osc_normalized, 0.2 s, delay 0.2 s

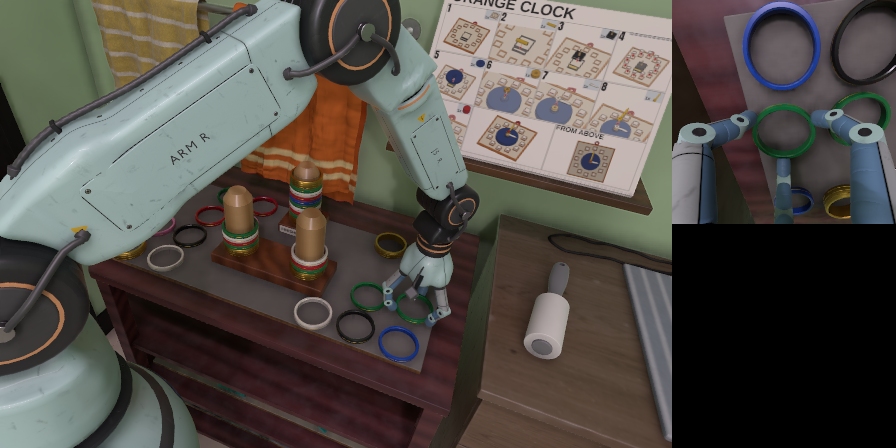R 418 -331 798, 0 0 -100, 59 81 0, 68, tips 0 -42 146, 37 21 147, -37 21 147. Base. Camera -165 -337 1411, 75 24 -62, 36 -93 8

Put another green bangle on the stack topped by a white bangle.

[-0.004, 0.167, 0.236, -0.003, 0.008, 0.010, 0.25, 0.000, 0.000, 0.000, 0.000, 0.000, 0.000, 0.000, 0.000, 0.000, 0.000, 0.000, 0.000]
